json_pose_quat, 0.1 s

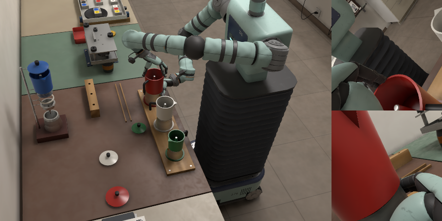R 459 -21 52, 62 73 -29, 76 -65 0, 77, tips 14 -4 105, 19 86 105, 5 85 106. L 458 -21 175, -1 0 -100, 96 -27 -1, 81, tips 13 10 104, 18 -86 105, 3 -84 106. Base. Camera 801 1167 1177, -23 -67 -70, -96 28 4
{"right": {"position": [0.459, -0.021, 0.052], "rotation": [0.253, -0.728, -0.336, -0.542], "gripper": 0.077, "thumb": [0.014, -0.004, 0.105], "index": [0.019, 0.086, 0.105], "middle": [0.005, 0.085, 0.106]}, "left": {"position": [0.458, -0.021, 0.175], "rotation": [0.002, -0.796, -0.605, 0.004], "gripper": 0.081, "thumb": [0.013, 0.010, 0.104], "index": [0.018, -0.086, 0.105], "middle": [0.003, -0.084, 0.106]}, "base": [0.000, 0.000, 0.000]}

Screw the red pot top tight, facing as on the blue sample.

{"right": {"position": [0.459, -0.021, 0.049], "rotation": [0.253, -0.728, -0.337, -0.541], "gripper": 0.061, "thumb": [0.010, 0.033, 0.104], "index": [0.018, 0.064, 0.108], "middle": [0.004, 0.068, 0.106]}, "left": {"position": [0.459, -0.022, 0.171], "rotation": [0.001, -0.799, -0.602, 0.002], "gripper": 0.067, "thumb": [0.011, -0.023, 0.106], "index": [0.017, -0.067, 0.108], "middle": [0.004, -0.075, 0.106]}}
